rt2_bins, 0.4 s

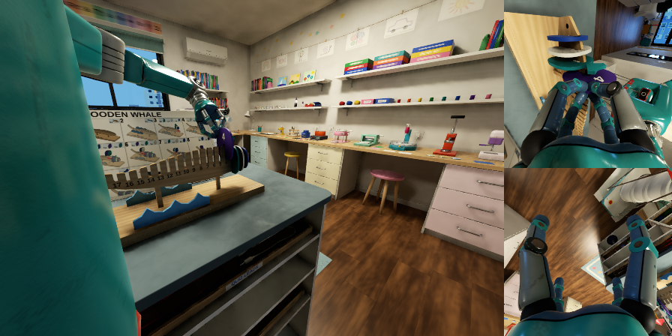R 371 -196 1179, 0 0 -100, 0 100 0, 126, tips 0 -73 123, 72 0 123, 0 72 123, -72 0 123. L 385 565 1035, 3 -75 -66, 73 -44 53, 6, tips 0 9 123, 9 0 122, 0 -10 122, -10 0 122. Base. Head 52 17. Camera 135 73 1088, 59 75 -30, 78 -62 0

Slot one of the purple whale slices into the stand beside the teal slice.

0 128 128 128 128 128 128 0 128 128 128 128 128 128 128 128 128 128 128 128 128 128 116 128 128 128 255 128 128 128 128 128 128 128 128 128 128 128 128 128 128 128 128 128
